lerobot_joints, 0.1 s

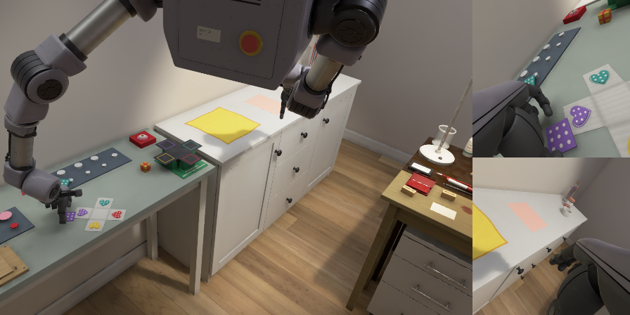R joints 28 -15 59 161 51 -170, 623 -13 195, 0 0 -100, 100 0 0, 96, tips 15 -12 123, 26 105 124, 5 106 125, -16 106 122, -40 102 103. L joints -54 29 50 -148 -30 -145, -110 481 14, 2 -4 -100, -79 -62 1, 31, tips 15 -15 109, 24 -78 110, 5 -44 75, -11 -40 66, -27 -38 60. Torso joints 777. Base. Camera -777 -267 872, 80 25 -55, 36 -93 10
{"right_j1.pos": 27.9, "right_j2.pos": -14.5, "right_j3.pos": 59.0, "right_j4.pos": 161.4, "right_j5.pos": 51.0, "right_j6.pos": -170.4, "right_grip.pos": 100, "right_thumb_x.pos": 15.0, "right_thumb_y.pos": -12.0, "right_thumb_z.pos": 123.1, "right_index_x.pos": 25.9, "right_index_y.pos": 105.4, "right_index_z.pos": 124.4, "right_middle_x.pos": 5.0, "right_middle_y.pos": 106.3, "right_middle_z.pos": 125.3, "right_ring_x.pos": -16.1, "right_ring_y.pos": 106.2, "right_ring_z.pos": 121.7, "right_little_x.pos": -39.7, "right_little_y.pos": 102.0, "right_little_z.pos": 103.2, "left_j1.pos": -54.2, "left_j2.pos": 28.7, "left_j3.pos": 50.5, "left_j4.pos": -147.8, "left_j5.pos": -29.8, "left_j6.pos": -145.5, "left_grip.pos": 32, "left_thumb_x.pos": 15.3, "left_thumb_y.pos": -14.9, "left_thumb_z.pos": 108.8, "left_index_x.pos": 23.7, "left_index_y.pos": -78.1, "left_index_z.pos": 110.2, "left_middle_x.pos": 5.0, "left_middle_y.pos": -43.6, "left_middle_z.pos": 74.8, "left_ring_x.pos": -11.3, "left_ring_y.pos": -40.1, "left_ring_z.pos": 65.8, "left_little_x.pos": -27.0, "left_little_y.pos": -37.6, "left_little_z.pos": 59.9, "t1.pos": 776.6, "forward.pos": 0.0, "left.pos": 0.0, "turn_left.pos": 0.0}

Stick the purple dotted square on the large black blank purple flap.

{"right_j1.pos": 27.9, "right_j2.pos": -14.5, "right_j3.pos": 58.9, "right_j4.pos": 161.4, "right_j5.pos": 51.0, "right_j6.pos": -170.4, "right_grip.pos": 100, "right_thumb_x.pos": 15.0, "right_thumb_y.pos": -12.0, "right_thumb_z.pos": 123.1, "right_index_x.pos": 25.9, "right_index_y.pos": 105.4, "right_index_z.pos": 124.4, "right_middle_x.pos": 5.0, "right_middle_y.pos": 106.3, "right_middle_z.pos": 125.3, "right_ring_x.pos": -16.1, "right_ring_y.pos": 106.2, "right_ring_z.pos": 121.8, "right_little_x.pos": -39.7, "right_little_y.pos": 102.0, "right_little_z.pos": 103.2, "left_j1.pos": -51.7, "left_j2.pos": 28.0, "left_j3.pos": 47.0, "left_j4.pos": -150.9, "left_j5.pos": -30.6, "left_j6.pos": -143.2, "left_grip.pos": 32, "left_thumb_x.pos": 15.3, "left_thumb_y.pos": -14.8, "left_thumb_z.pos": 108.7, "left_index_x.pos": 23.7, "left_index_y.pos": -77.6, "left_index_z.pos": 109.7, "left_middle_x.pos": 5.0, "left_middle_y.pos": -43.6, "left_middle_z.pos": 75.1, "left_ring_x.pos": -11.4, "left_ring_y.pos": -40.5, "left_ring_z.pos": 65.5, "left_little_x.pos": -27.0, "left_little_y.pos": -37.6, "left_little_z.pos": 60.5, "t1.pos": 776.6, "forward.pos": 0.1, "left.pos": 0.0, "turn_left.pos": 0.0}
